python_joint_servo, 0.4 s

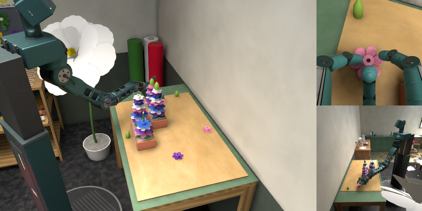R joints -7 35 55 -2 -25 132, 746 4 791, 57 -44 -69, -73 -67 -17, 32, tips 0 -22 144, 25 15 153, 19 -11 99. Torso joints 597. Base. Camera -376 -1027 1731, 61 57 -55, 68 -74 -1
arm.servo_j([-0.121, 0.611, 0.968, -0.042, -0.441, 2.310])
arm.gripper.move(0.032)
arm.move_thumb(0.000, -0.022, 0.144)
arm.move_index(0.025, 0.015, 0.153)
arm.move_middle(0.019, -0.011, 0.099)
torso.move(0.597)
base.move(0.000, 0.000, 0.000)

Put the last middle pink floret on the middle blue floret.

arm.servo_j([-0.121, 0.624, 0.858, -0.060, -0.336, 2.322])
arm.move_thumb(0.000, -0.023, 0.144)
arm.move_index(0.026, 0.015, 0.153)
arm.move_middle(0.019, -0.010, 0.099)
